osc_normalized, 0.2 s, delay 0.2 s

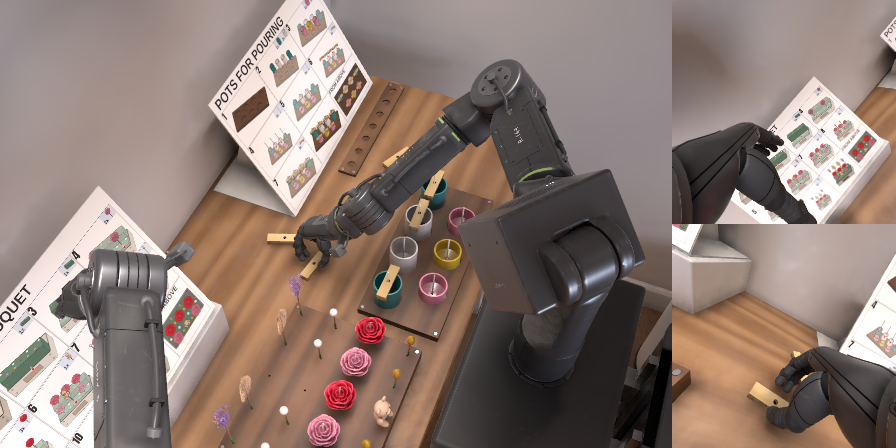R 484 -273 829, 3 21 -98, 98 -17 0, 25, tips 12 20 104, 20 58 106, 5 58 105, -8 34 56, -18 33 50. L 542 118 1212, 0 0 -100, -99 17 0, 81, tips 13 10 103, 18 -89 104, 3 -90 105, -11 -90 102, -24 -88 86. Base. Camera 85 394 1993, 27 -53 -81, -91 -41 -4

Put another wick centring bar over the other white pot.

[-0.003, -0.001, -0.023, 0.000, 0.000, 0.000, 0.22, 0.000, 0.000, 0.000, 0.000, 0.000, 0.000, 0.000, 0.000, 0.000, 0.000, 0.000, 0.000, 0.000, 0.000, 0.000, 0.000, 0.000, 0.000, 0.000, 0.000, 0.000, -1.00, 0.000, 0.000, 0.000, 0.000, 0.000, 0.000, 0.000, 0.000, 0.000, 0.000, 0.000, 0.000, 0.000, 0.000, 0.000, 0.000, 0.000, 0.000]
